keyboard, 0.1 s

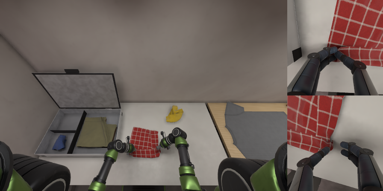R 150 945 211, -10 99 -1, 93 10 36, 27, tips 0 -22 146, 12 21 146, -12 22 147. L -108 962 190, 0 99 10, 100 0 0, 0, tips 0 7 145, 12 -3 147, -12 -3 146. Base. Head 0 52. Camera 1012, 0 79 62, 100 0 0

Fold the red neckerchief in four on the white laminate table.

R> r4 w5 q4 l1 x1
